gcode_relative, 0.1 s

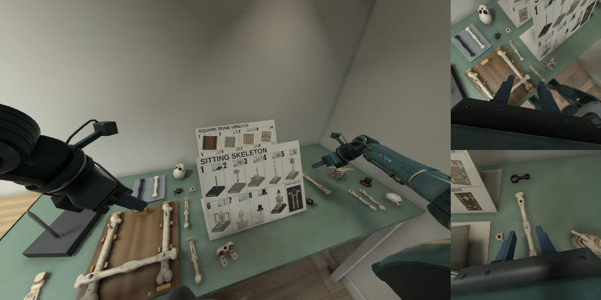R 555 -595 116, 55 14 -82, 24 -97 0, 41. L 371 118 306, 29 -32 -90, -76 -66 -1, 48. Base. Camera 115 -23 570, 81 -21 -55, -25 -97 0

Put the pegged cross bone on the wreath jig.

M100 (base) 2.0 -5.1 0.5
